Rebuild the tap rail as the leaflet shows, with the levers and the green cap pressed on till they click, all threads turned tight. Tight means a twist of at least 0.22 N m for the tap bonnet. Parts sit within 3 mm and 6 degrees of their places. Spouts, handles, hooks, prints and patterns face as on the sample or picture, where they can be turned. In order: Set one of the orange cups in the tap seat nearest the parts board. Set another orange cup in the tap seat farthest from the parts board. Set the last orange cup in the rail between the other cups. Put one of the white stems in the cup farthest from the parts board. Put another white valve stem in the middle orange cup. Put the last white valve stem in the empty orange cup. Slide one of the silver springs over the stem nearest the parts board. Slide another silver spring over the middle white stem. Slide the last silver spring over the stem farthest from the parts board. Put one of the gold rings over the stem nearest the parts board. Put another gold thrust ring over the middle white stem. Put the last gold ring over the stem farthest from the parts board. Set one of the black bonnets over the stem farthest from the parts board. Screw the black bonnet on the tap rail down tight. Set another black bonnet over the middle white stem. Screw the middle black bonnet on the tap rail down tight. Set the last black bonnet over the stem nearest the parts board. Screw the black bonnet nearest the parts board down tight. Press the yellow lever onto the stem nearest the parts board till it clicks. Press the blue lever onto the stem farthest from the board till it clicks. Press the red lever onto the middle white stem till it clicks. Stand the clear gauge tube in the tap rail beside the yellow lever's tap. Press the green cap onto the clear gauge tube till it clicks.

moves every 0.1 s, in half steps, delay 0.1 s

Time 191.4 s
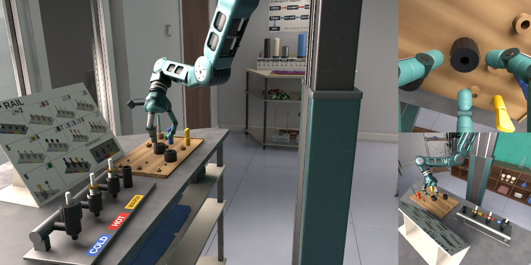C517 R461592546500600500539500592054t500465653i530517652m469518652e508531510

hold
R500502500
Re498490501
Re498480501
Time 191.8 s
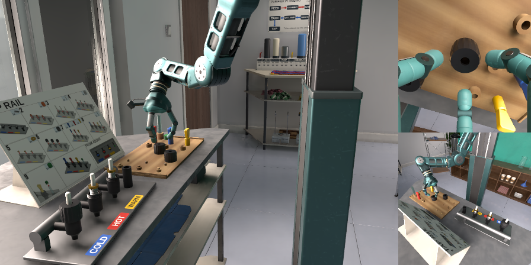C517 R460592546500600500539500592054t500465653i530517652m469518652e508530510

Re497472504
Re497466504
Re496462505
Re496460505
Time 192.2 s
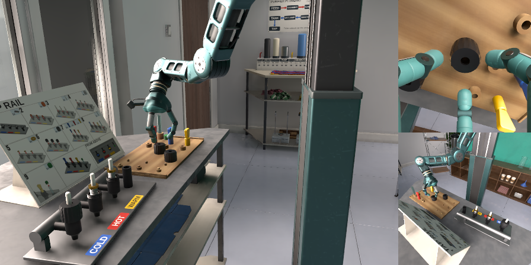C517 R461592546500600500539500592054t500465653i530517652m469518652e507523511

Re495460507
Re495464507
R500498500e496472505
Re497482504
